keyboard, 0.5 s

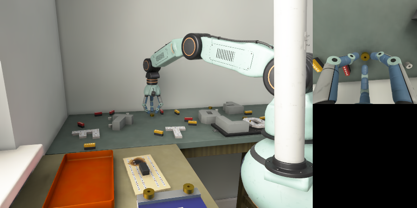R -23 347 1182, 0 100 0, -91 0 42, 33, tips 0 -25 147, 21 12 147, -21 12 147. Base. Camera 381, 0 25 97, 100 0 0

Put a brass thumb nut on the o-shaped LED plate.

> f15
